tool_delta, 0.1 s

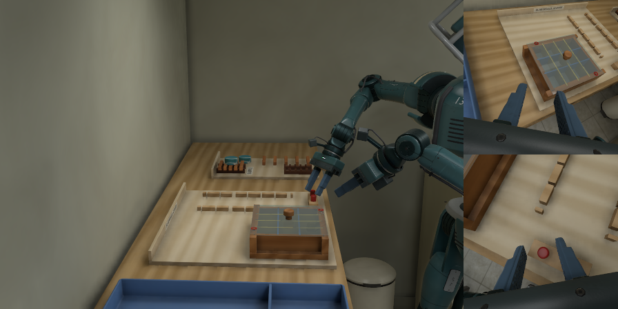R 260 628 1803, -47 84 -28, -51 0 86, 43. L 268 462 1330, -59 65 48, 63 0 78, 40. Base. Camera 702, 0 27 96, 100 2 0

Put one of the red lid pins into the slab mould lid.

R490500513500500501500 L500500500 B500500500
